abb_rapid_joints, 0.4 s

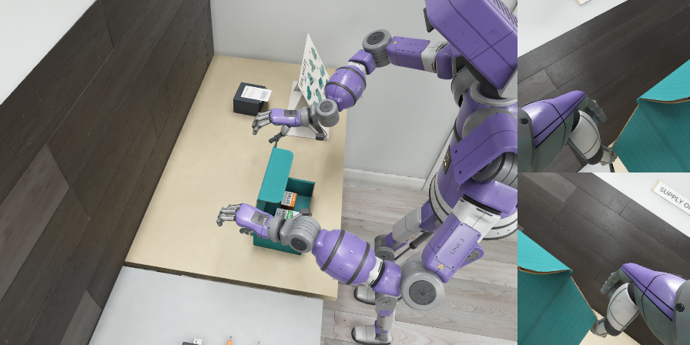R joints 79 44 -99 103 -15 -55 102, 579 -123 197, 58 7 -81, 81 9 59, 51, tips 15 14 124, 21 80 125, 4 80 125, -13 80 122. L joints 31 36 -19 93 32 -28 8, 603 238 200, 57 -14 -81, -78 19 -59, 50, tips 15 -14 124, 21 -79 125, 4 -79 125, -13 -80 122. Torso joints 523. Base. Camera 443 848 1147, 10 -64 -76, -99 -17 1
T_ROB_R: MoveAbsJ [78.8,44.3,-98.8,103.5,-14.7,-54.8,101.9], vmax, fine, tool0;
T_ROB_R: g_MoveTo 51.0;
T_ROB_R: Set_thumb [15.3,13.9,124.4];
T_ROB_R: Set_index [21.1,80.0,125.5];
T_ROB_R: Set_middle [3.6,79.8,125.0];
T_ROB_R: Set_ring [-12.9,80.1,121.8];
T_ROB_L: MoveAbsJ [31.3,36.0,-19.0,93.1,32.4,-27.7,8.1], vmax, fine, tool0;
T_ROB_L: g_MoveTo 50.3;
T_ROB_L: Set_thumb [15.2,-14.1,123.8];
T_ROB_L: Set_index [20.7,-79.3,125.2];
T_ROB_L: Set_middle [4.3,-79.4,125.2];
T_ROB_L: Set_ring [-12.9,-80.3,121.9];
Set_torso [523.4];
Set_base [0.0,0.0,0.0];

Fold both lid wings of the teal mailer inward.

T_ROB_R: MoveAbsJ [77.3,43.9,-98.5,107.0,-15.4,-58.8,101.1], vmax, fine, tool0;
T_ROB_R: g_MoveTo 50.9;
T_ROB_R: Set_thumb [15.4,14.0,124.4];
T_ROB_R: Set_index [21.1,79.8,125.5];
T_ROB_R: Set_middle [3.7,79.3,124.9];
T_ROB_R: Set_ring [-12.8,80.2,121.9];
T_ROB_L: MoveAbsJ [27.0,35.0,-16.5,98.5,28.7,-29.8,10.1], vmax, fine, tool0;
T_ROB_L: g_MoveTo 50.5;
T_ROB_L: Set_thumb [14.7,-14.1,124.7];
T_ROB_L: Set_index [20.6,-79.5,125.2];
T_ROB_L: Set_ring [-12.8,-80.4,122.0];
Set_base [-0.1,0.0,0.0];
